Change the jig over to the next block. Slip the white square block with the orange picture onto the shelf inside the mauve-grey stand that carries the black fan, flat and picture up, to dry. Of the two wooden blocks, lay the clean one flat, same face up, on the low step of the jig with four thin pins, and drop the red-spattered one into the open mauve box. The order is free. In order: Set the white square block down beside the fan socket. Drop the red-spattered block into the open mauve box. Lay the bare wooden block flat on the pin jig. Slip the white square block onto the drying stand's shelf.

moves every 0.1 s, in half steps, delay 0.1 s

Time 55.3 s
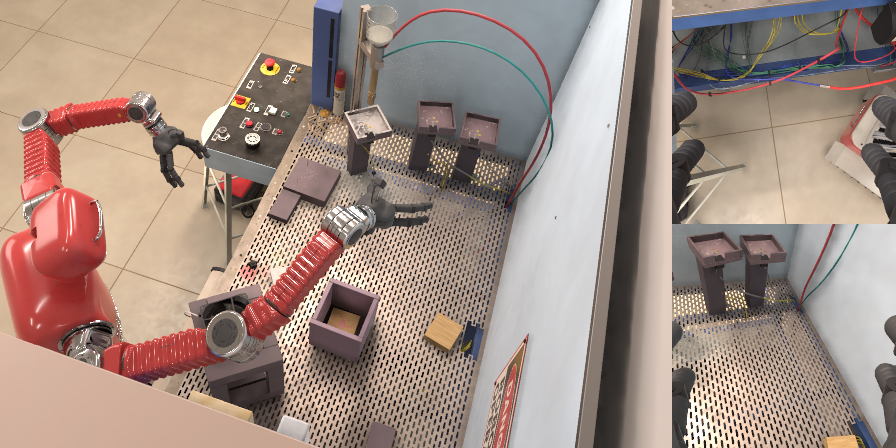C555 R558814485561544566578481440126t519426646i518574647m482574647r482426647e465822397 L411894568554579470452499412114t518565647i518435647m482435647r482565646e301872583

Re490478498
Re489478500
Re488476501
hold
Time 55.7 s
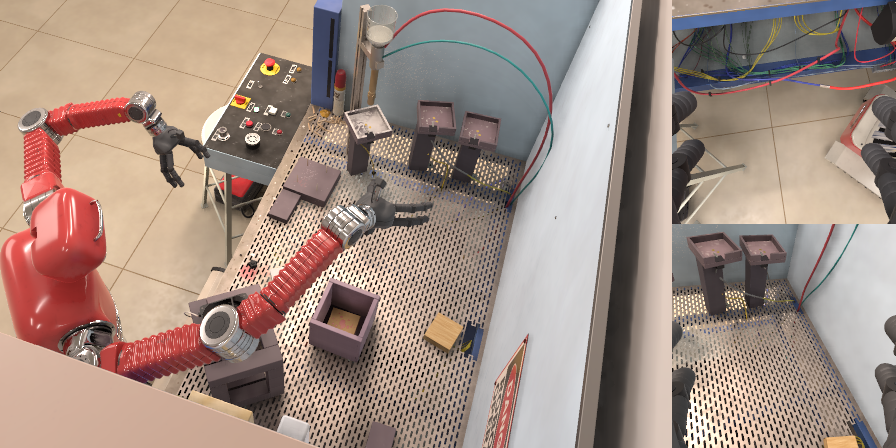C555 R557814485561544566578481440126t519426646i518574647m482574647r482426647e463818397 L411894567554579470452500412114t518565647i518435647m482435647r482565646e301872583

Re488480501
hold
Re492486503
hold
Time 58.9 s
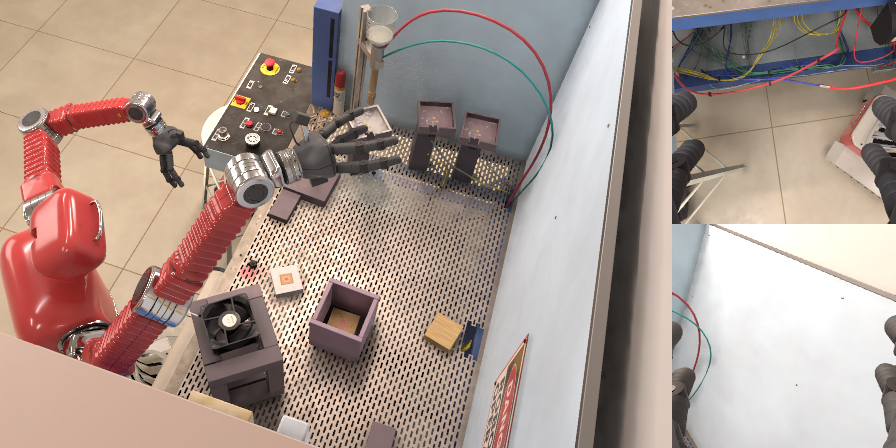C555 R531716447591490540532458415126t519426646i518574647m482574647r482426647e433786401 L411894567554579470452500412114t518565647i518435647m482435647r482565646e302872583

R506522501e508522492 L500520500e506532501
R507538503e514538489 L500536500499500502500e508550501
R505550504499500502500e516544474 L500548500e508564501
R502558501e517548455 L501558498e509576500
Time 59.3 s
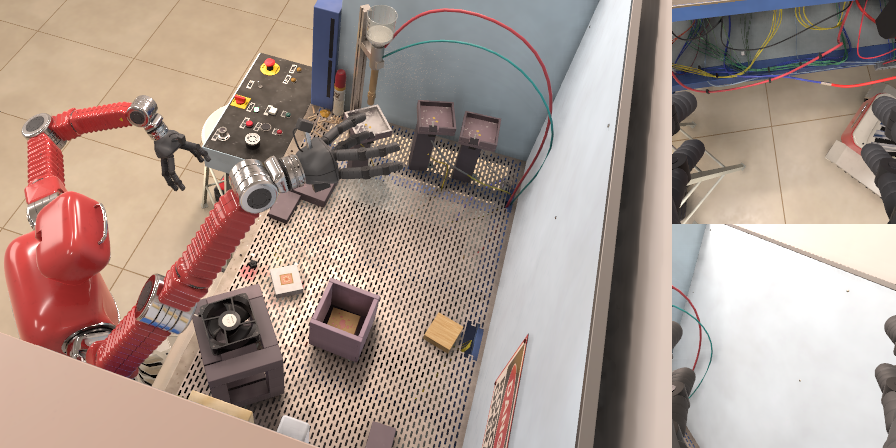C555 R533722448591491540533458415126t519426646i518574647m482574647r482426647e435790399 L411900568553579470452499412114t518565647i518435647m482435647r482565646e302878583

R499552497e516546459 L499552497e507574499
R499544497e514546478 L498544499e509568500
R497538501e511544490 L499538502e509562500
R497538501e512544492 L500538500e509560500
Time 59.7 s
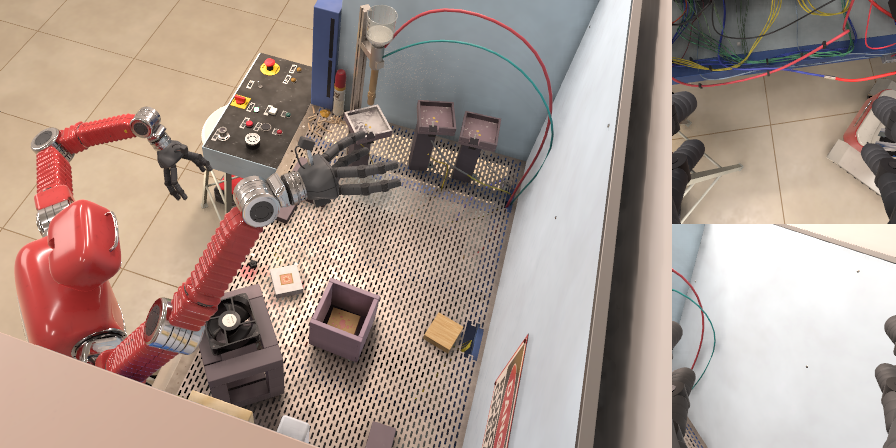C555 R533734448591491539533458415126t519426646i518574647m482574647r482426647e438800392 L411911568553579470452499412114t518565647i518435647m482435647r482565646e304894583

R498538499e514546489 L499540497e509562500
R497538497e514546489 L499540497e509562500
R496536498e514544489 L498538499e509560500
R493534497e516546489 L496536498e509560500
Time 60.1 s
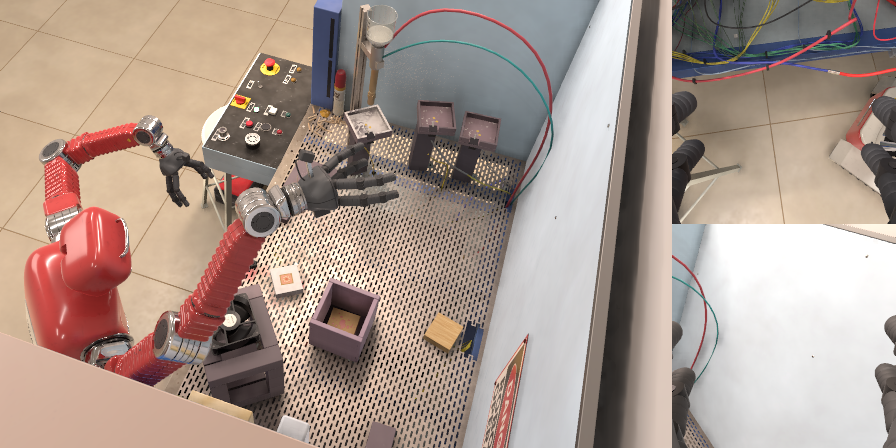C555 R533744449591491540533458415126t519426646i518574647m482574647r482426647e441812390 L411921568553579470452499412114t518565647i518435647m482435647r482565646e306910583

R493530495e520548494 L498532499e511560500
R492522494e518546504 L498524499e512554503
R491506496501500498500e510532511 L498508499501500498500e509536504
R488496497e502514505 Le504518502
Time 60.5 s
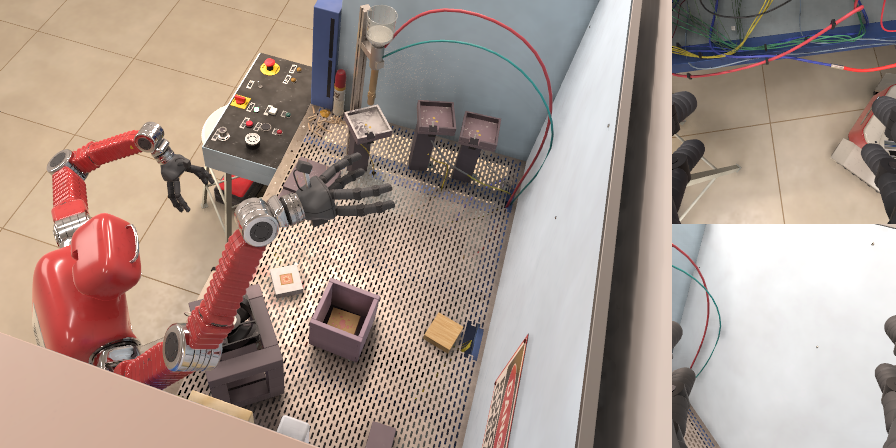C555 R532749448591491540533458415126t519426646i518574647m482574647r482426647e444819390 L411926568553579470452499412114t518565647i518435647m482435647r482565646e308919583

hold
L498498499
R503500499
hold
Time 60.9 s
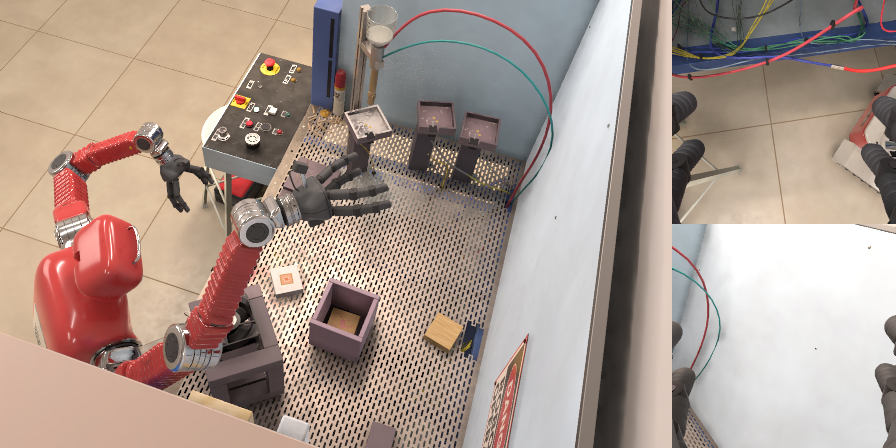C555 R531748447591490540532458415126t519426646i518574647m482574647r482426647e444821390 L411926567554579471452500412114t518565647i518435647m482435647r482565646e309921583

R505504498496500498500
R516514494486502496500e518514495
R533528490478504495500e528522495
R541536487470506493500e535528496
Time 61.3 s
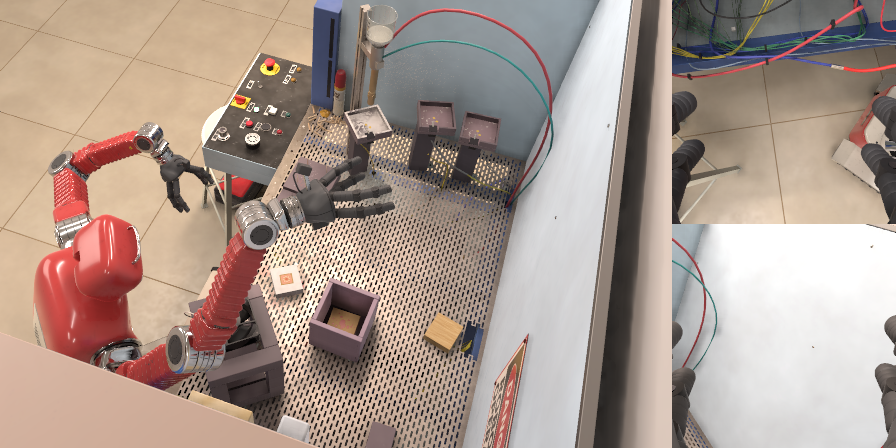C555 R535751447592492539530450419126t519426646i518574647m482574647r482426647e448823390 L411926567554579470452499412114t518565647i518435647m482435647r482565646e309921583

R544538484466506492500e536530492
R542538483466506492500e531526489
R541540485466506492500e523524486
R540542485465504491500
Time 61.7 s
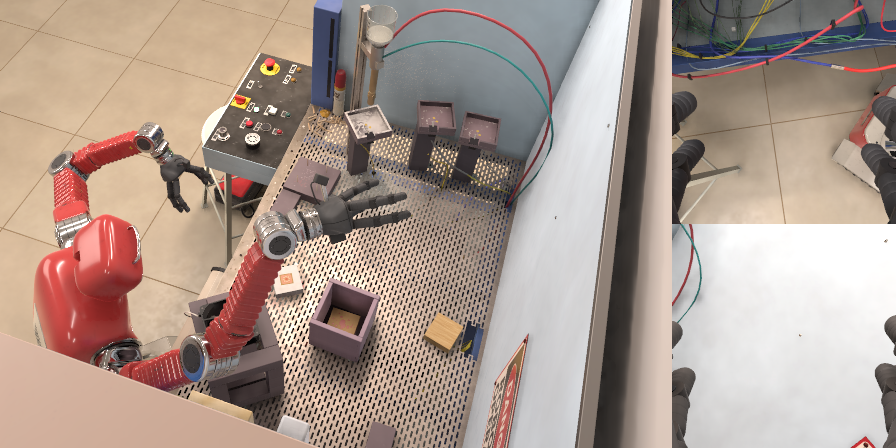C555 R543759444593495537524433430126t519426646i518574647m482574647r482426647e453827389 L411926567554579471452500412114t518565647i518435647m482435647r482565646e309921583

R538540484465504491500
R537542481466504494500
R537542481466504494500
R534542482466502494500
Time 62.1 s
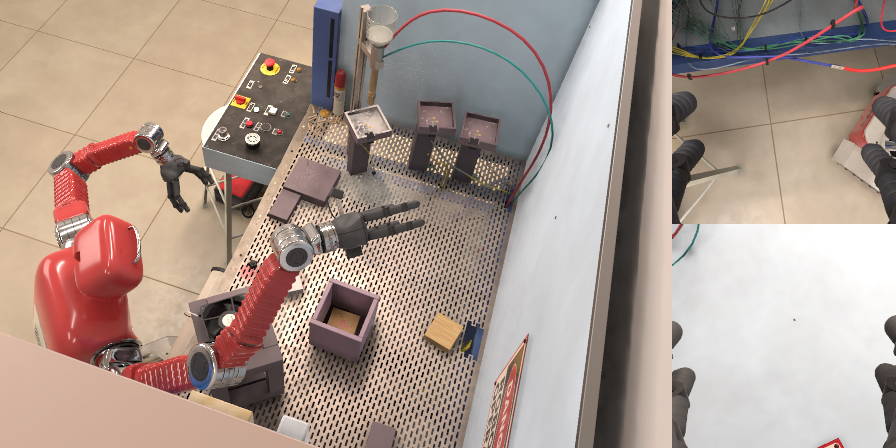C555 R552770440594499534517414451126t519426646i518574647m482574647r482426647e457832385 L411926567554579470452499412114t518565647i518435647m482435647r482565646e309921583

R534542482466502492500
R532542481466502492500
R530542481464502493500
R529542480466502494500
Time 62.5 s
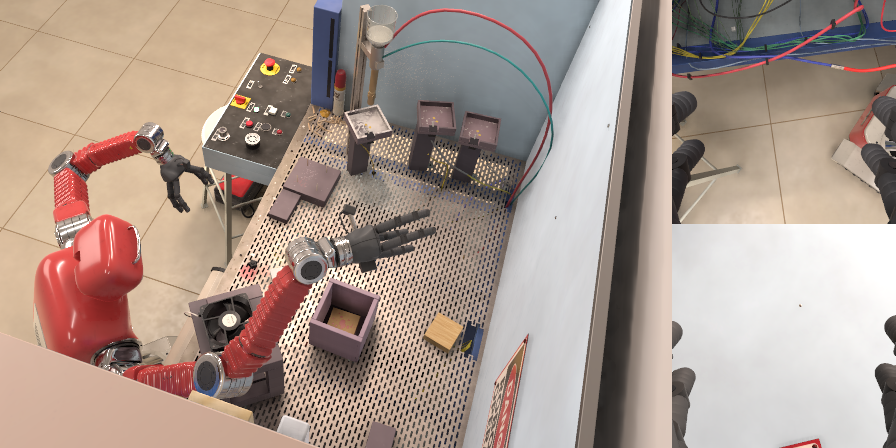C555 R559778437594502533512405472126t519426646i518574647m482574647r482426647e460836382 L411926567554579470452499412114t518565647i518435647m482435647r482565646e309921583

R524536484469502495500
R519528486476502496500
R510514493486500498500
R502504496
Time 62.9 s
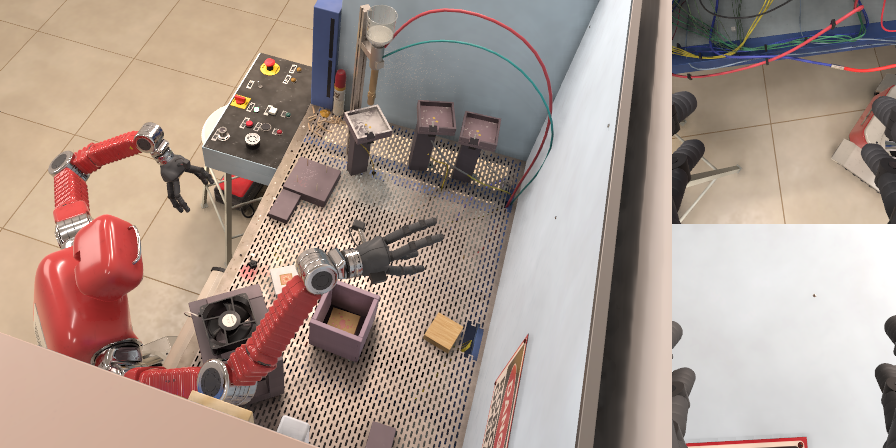C555 R564786434595505531508401491126t519426646i518574647m482574647r482426647e462839379 L411926567553579470452499412114t518565647i518435647m482435647r482565646e309921583

hold
hold
R498498495
R500498474504500500500
R506504450508502501500
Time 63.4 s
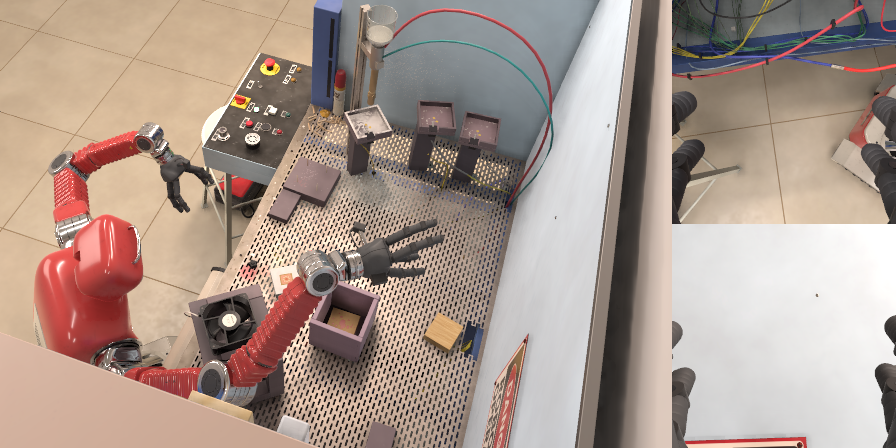C555 R564786432595505531508401491126t519426646i518574647m482574647r482426647e462840377 L411926568554579470452499412114t518565647i518435647m482435647r482565646e309921583

R517522431509502504500
R528542431508502508500
R538566449504502511500
R541578472499504513500
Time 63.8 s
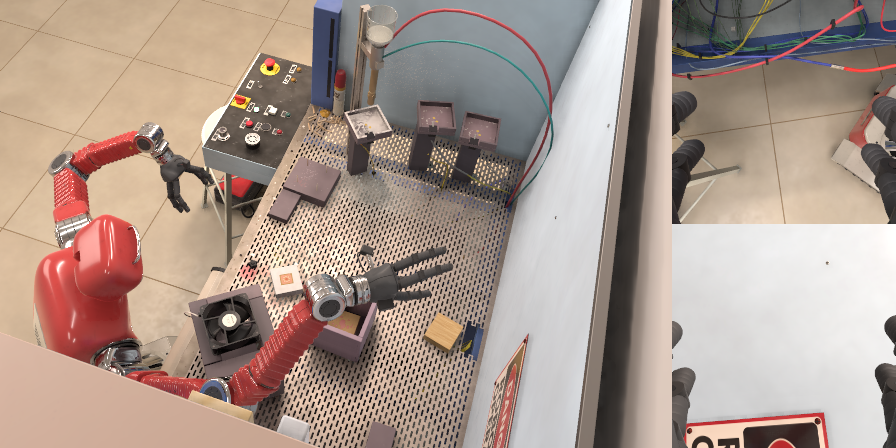C555 R569793420595507530512402486126t519426646i518574647m482574647r482426647e463844370 L411926567553579470452500412114t518565647i518435647m482435647r482565646e309921583

R541586487496502514500
R538588493496502514500
R534590497500500515500
R531590505503498519500e510528493
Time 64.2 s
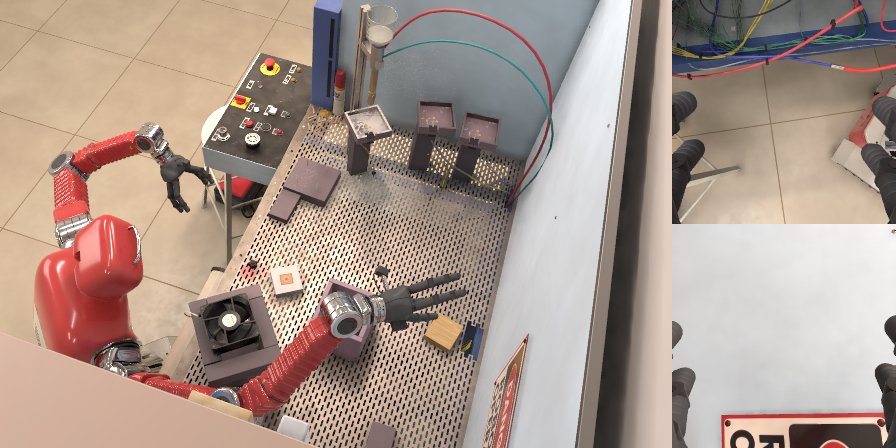C555 R579815418594519528523403488126t519426646i518574647m482574647r482426647e467853367 L411926567553579470452499412114t518565647i518435647m482435647r482565646e309921583

R526594509505496519500e511526494
R523596512506494520500
R518594514506494520500
R515596515508494521500
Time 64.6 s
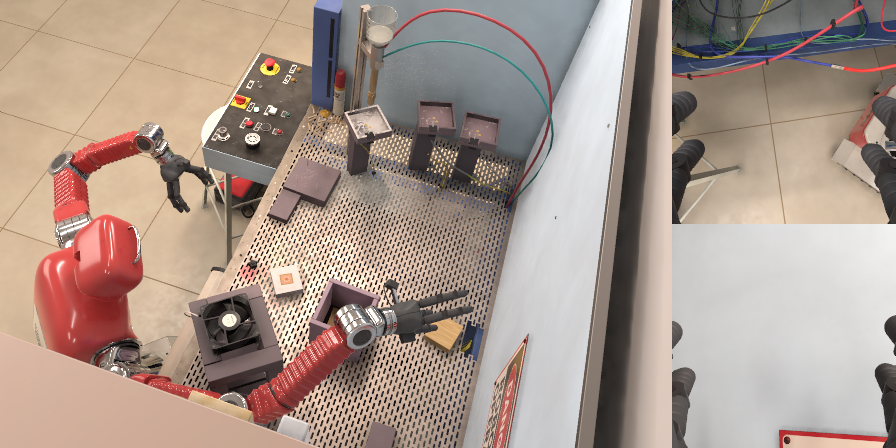C555 R583833420590529532535407485126t519426646i518574647m482574647r482426647e469857366 L411926567554579470452500412114t518565647i518435647m482435647r482565646e309921583

R513592521513494521500
R510594526517492521500
R506592531521492522500
R503590532523490521500
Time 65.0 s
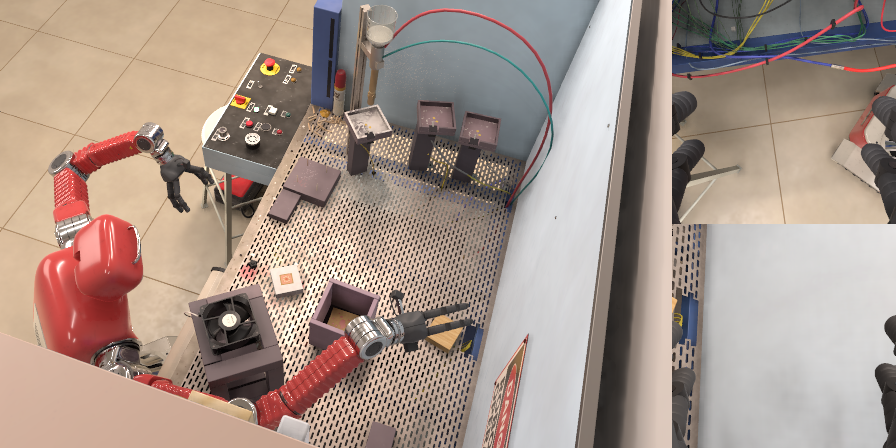C555 R586856426582540541551417477126t519426646i518574647m482574647r482426647e473867365 L411926567553579470452499412114t518565647i518435647m482435647r482565646e309921583

R500574535527490518500
R499564537532492516500
R497546536536492513500
R497534531536494512500
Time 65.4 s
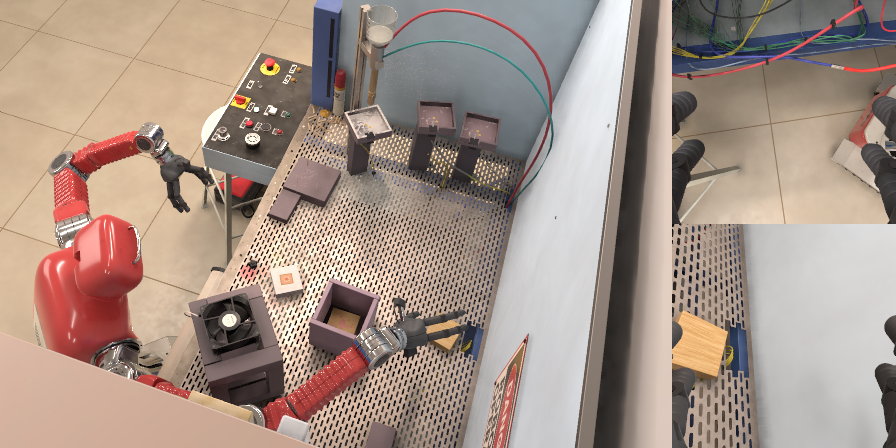C555 R586869433575540553561429466126t519426646i518574647m482574647r482426647e474873365 L411926567554579470452499412114t518565647i518435647m482435647r482565646e309921583

R497528527536494512500
R500528526536496512500e502528495
R503536523536498513500
R506542522535500515500
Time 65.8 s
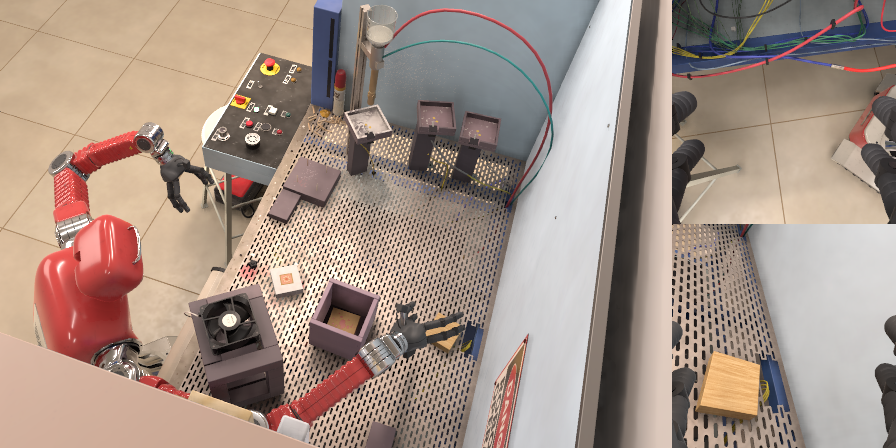C555 R586877440570530565569448450126t519426646i518574647m482574647r482426647e476881364 L411926567553579470452499412114t518565647i518435647m482435647r482565646e309921583

R507548518534502517500
R507554514534502517500
R508558512534504517500
R509564508534506517500
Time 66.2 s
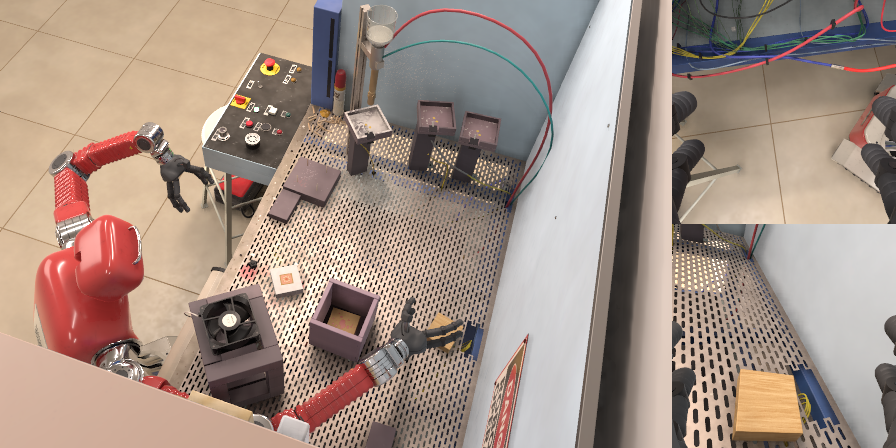C555 R588887444568523570573468440126t519426646i518574647m482574647r482426647e477888364 L411926567554579470452500412114t518565647i518435647m482435647r482565646e309921583

R513566506531508518500
R513566501530510517500
R512558499524510515500
R507544499518508510500
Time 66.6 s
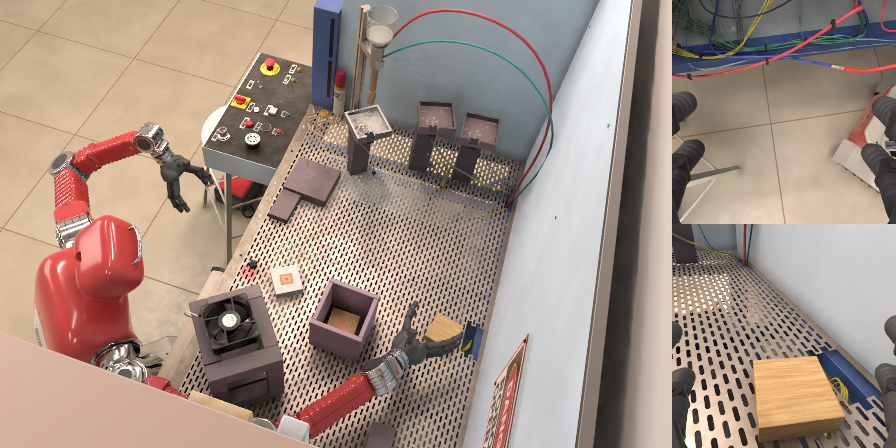C555 R591902444570516570571494430126t519426646i518574647m482574647r482426647e477900365 L411926567553579470452499412114t518565647i518435647m482435647r482565646e309921583

R503522499510504507500
hold
hold
hold
hold
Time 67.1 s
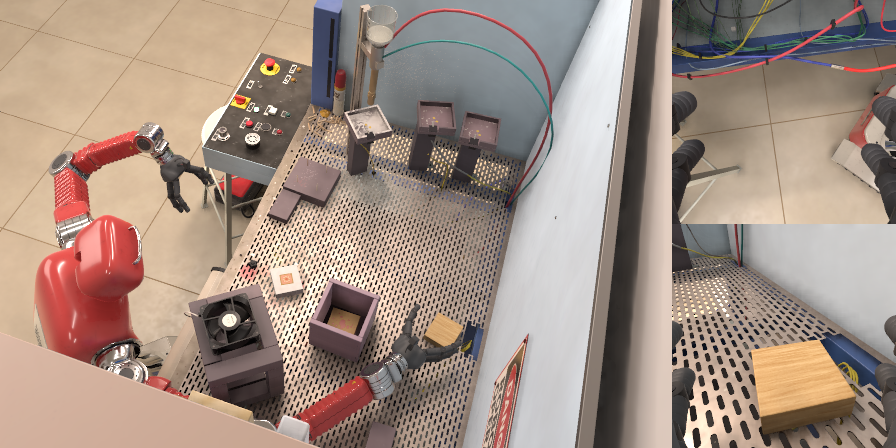C555 R592906444571515569570500429126t519426646i518574647m482574647r482426647e477902366 L411926567554579470452500412114t518565647i518435647m482435647r482565646e309921583

Re500490500
Re500484500
Re502484501
Re501484498
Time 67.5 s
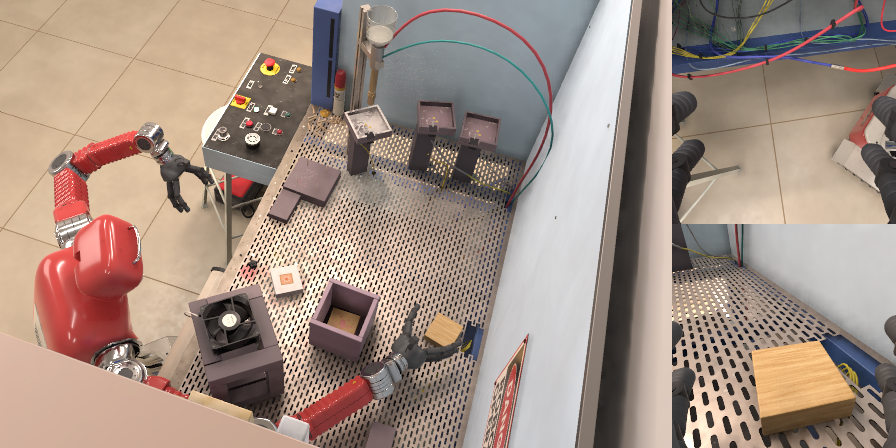C555 R592906444571515569570500429126t519426646i518574647m482574647r482426647e477899365 L411926567554579471452500412114t518565647i518435647m482435647r482565646e309921583

hold
hold
hold
hold
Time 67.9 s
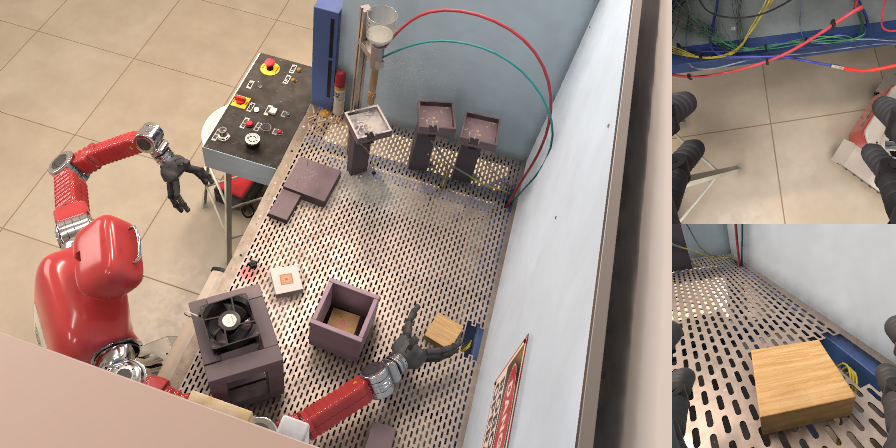C555 R592906444571515569570500429126t519426646i518574647m482574647r482426647e477898365 L411926567554579470452499412114t518565647i518435647m482435647r482565646e309921583

R502506505
R507516510500502500500
R510522513
R510520511499502502500
R507522510499502502500
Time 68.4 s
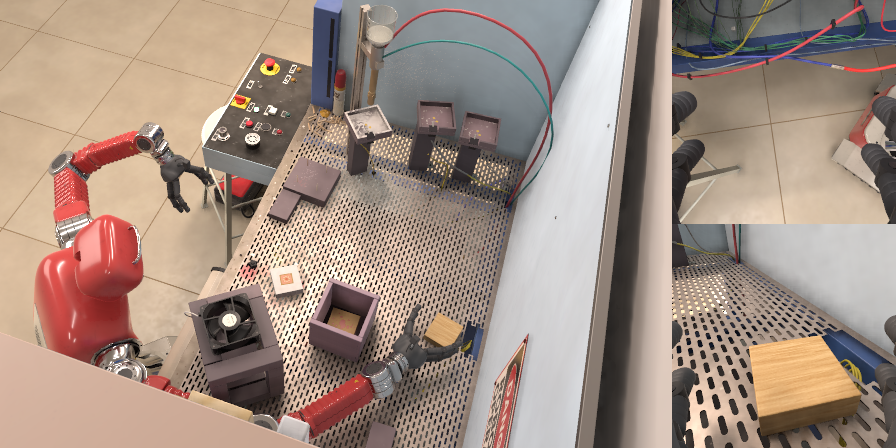C555 R593909446571515569569500428126t519426646i518574647m482574647r482426647e478900368 L411926567553579471452500412114t518565647i518435647m482435647r482565646e309921583

R502522510
R500518504
R498512504
hold
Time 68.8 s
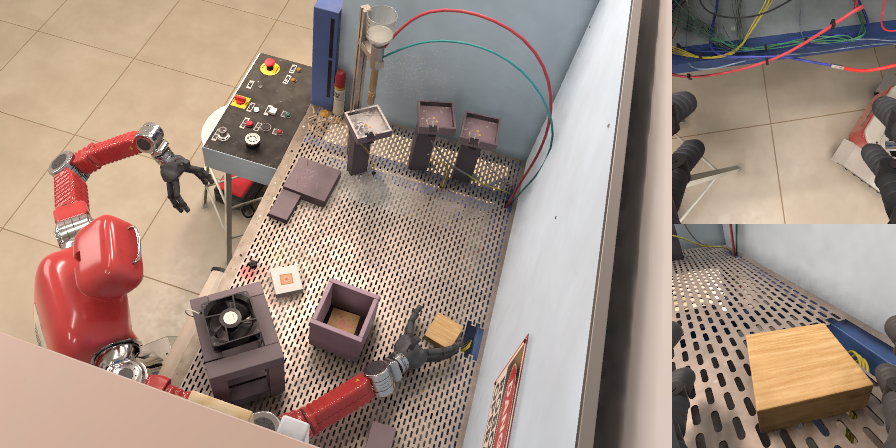C555 R594914447572516568569500427126t519426646i518574647m482574647r482426647e479903370 L411926567553579470452500412114t518565647i518435647m482435647r482565646e309921583

hold
hold
Rt500503500i500498500m500498500r500502500
Rt500506500i500495500m500495500r500505500
Rt500509500i500492500m500492500r500508500
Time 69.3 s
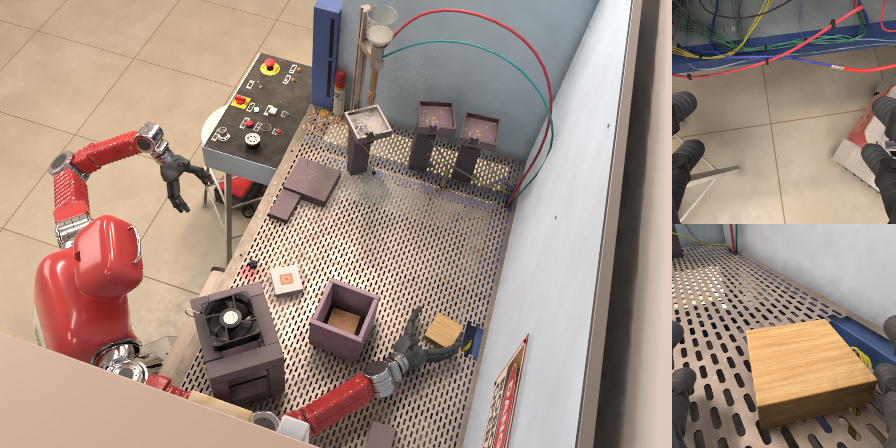C555 R594915448572516568569500427126t519429646i518571647m482571647r482429647e479903370 L411926567554579471452500412114t518565647i518435647m482435647r482565646e309921583

Rt500510500i500490500m500490500r500509500
Rt500510500i500490500m500489500r500510500
Rt500507500i500490500m500489500r500510500
Rt500505500i500490500m500489500r500511500
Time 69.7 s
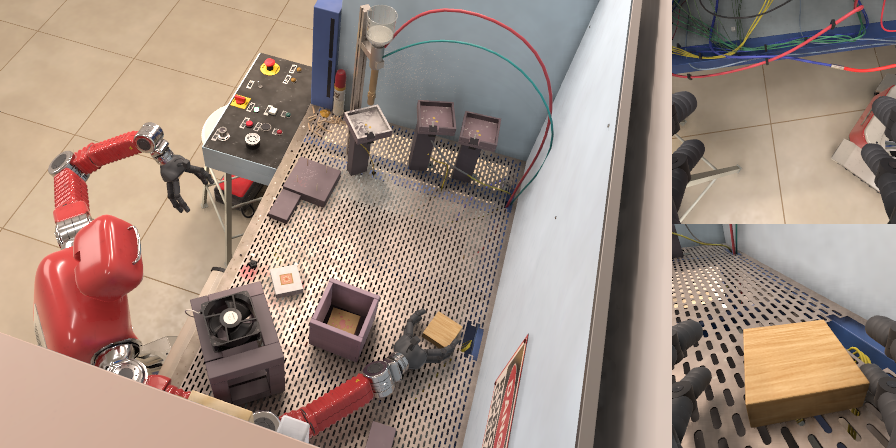C555 R594915448572516568569500427103t519441647i518560647m482560647r482440647e479903370 L411926567554579471452500412114t518565647i518435647m482435647r482565646e309921583

Rt500505500i500489500m500489500r500511500
Rt500506500i500489500m500489500r500511500
Rt500507500i500496500m500495500r500504500
Rt500508500i500496500m500495500r500504500
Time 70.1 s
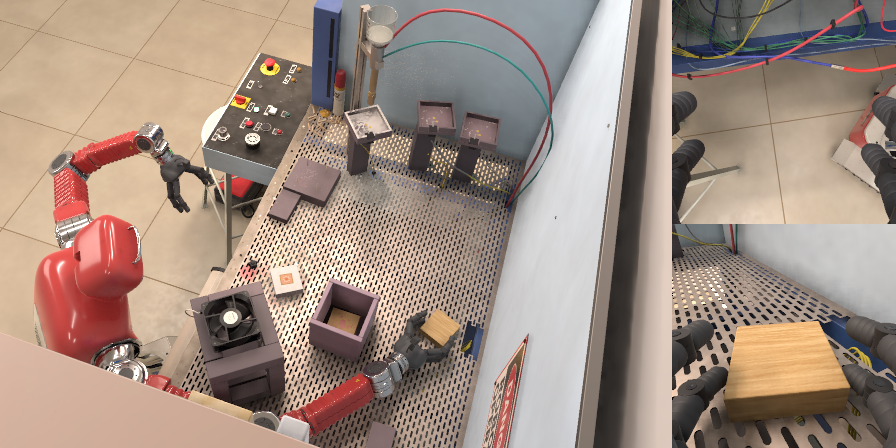C555 R594915448572516568569500427083t519448647i518547647m482548647r482452647e479903370 L411926567554579471452500412114t518565647i518435647m482435647r482565646e309921583

Rt500505500i500499500m500499500r500500499
Ri500487499m500487499r500513499
Rt500514499i500470495m500469495r500531495
Rt500527496i500456487m500453487r500547488
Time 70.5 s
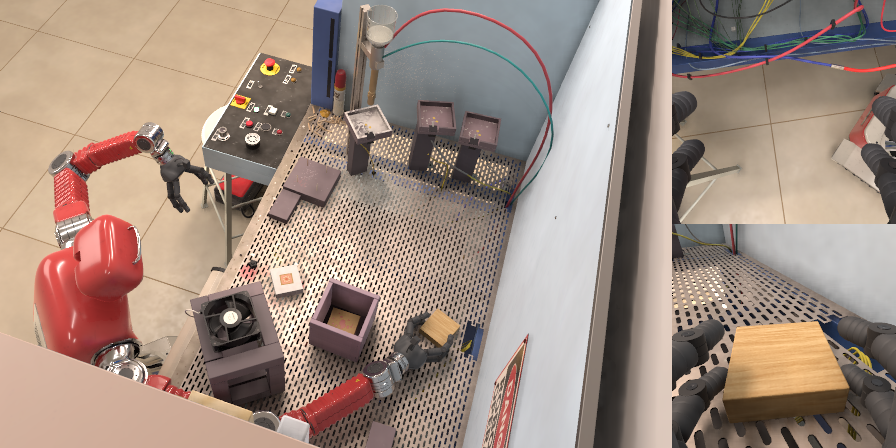C555 R594915448572516568569500427060t519457646i518533646m482546646r482454646e479903370 L411926567554579471452500412114t518565647i518435647m482435647r482565646e309921583

Rt500522497i500468490m500455489r500545489
Rt500489501i500525504m500498500r500503500
Ri500537509m500497500
Rr500504500
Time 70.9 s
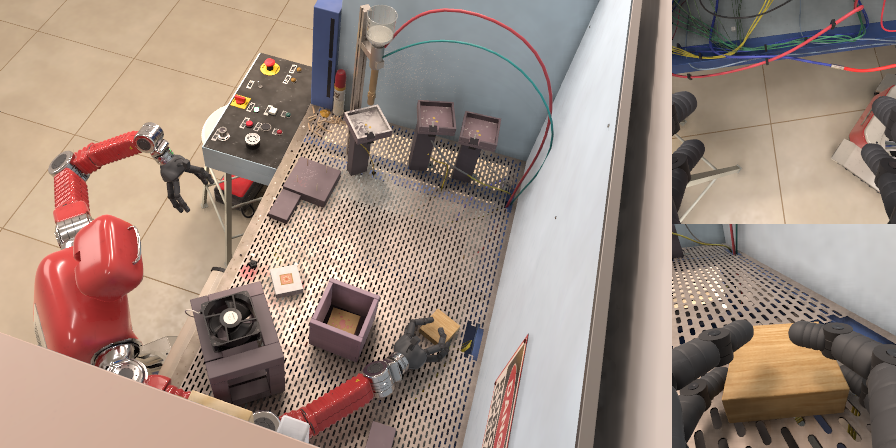C555 R594915448572516568569500427039t519467646i518522644m482546646r482453646e479903370 L411926567553579471452500412114t518565647i518435647m482435647r482565646e309921583

Rr500506500
Rm500494500r500507500
hold
Rm500493500r500508500
Rm500492500r500509500
Rm500491501r500510500
R497496497
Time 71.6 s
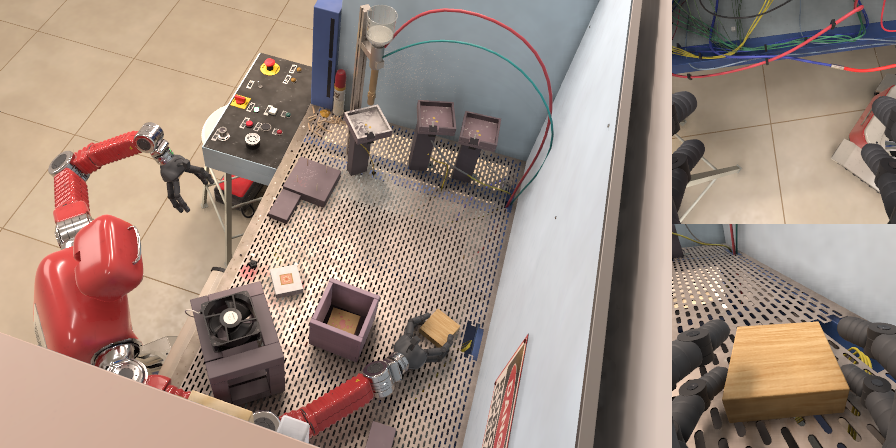C555 R594915448572516568569500427070t519457646i518543646m482547646r482453646e479903370 L411926567553579470452500412114t518565647i518435647m482435647r482565646e309921583

R487494485497500503500m500490500r500511500e496478479
R476492474492498508500m500489500r500511500e490458463
R474490469487498514500m500488500r500512500e489440465
R479492473482498521500e493432482
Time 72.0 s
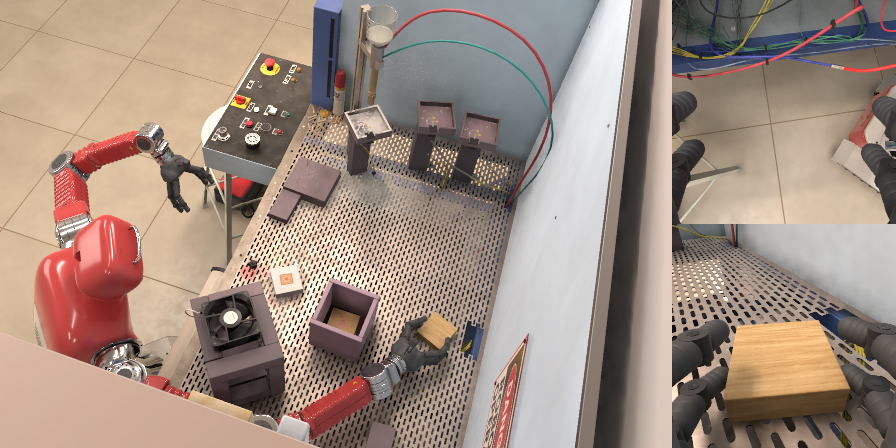C555 R591914444571521568569500428070t519457646i518543646m482547647r482454647e478899366 L411926567554579470452500412114t518565647i518435647m482435647r482565646e309921583

R482492477480498522500m500487499e496432494
R482492477479498523500r500513499
R481494474477498523500m500486499r500514499
R481494474477498523500m500486499
